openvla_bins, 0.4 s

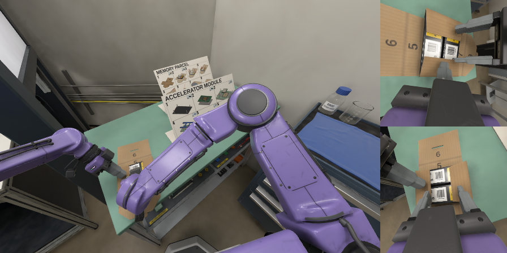R -203 200 527, -34 16 93, 90 -23 37, 67. L -277 192 537, 54 68 49, 30 39 -87, 0. Camera 1426, 0 -71 -70

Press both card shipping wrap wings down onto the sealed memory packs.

122 132 129 135 144 121 228 127 124 127 127 125 127 0
